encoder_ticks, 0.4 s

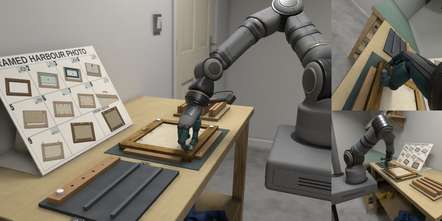R joints 61 50 79 131 -38 24 -36, 372 162 27, 0 0 -100, 26 97 0, 3, tips 13 27 91, 15 48 92, 5 38 53. Torso joints 541. Base. Camera 108 904 352, 39 -88 -27, -91 -40 0
2737,2615,2952,3538,1618,2324,1640,3,13,27,91,15,48,92,5,38,53,541,0,0,2048

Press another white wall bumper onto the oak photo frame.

2742,2615,2956,3540,1619,2326,1638,0,16,44,81,18,31,80,5,37,53,541,0,0,2048
